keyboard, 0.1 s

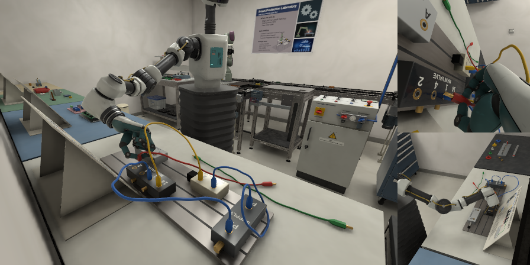R -173 284 477, 22 72 -66, 95 0 31, 2, tips 18 35 106, 18 56 108, 7 46 62, -11 44 55, -23 42 50. Base. Camera 385, 0 38 92, 100 0 0

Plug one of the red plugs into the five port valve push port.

> x2
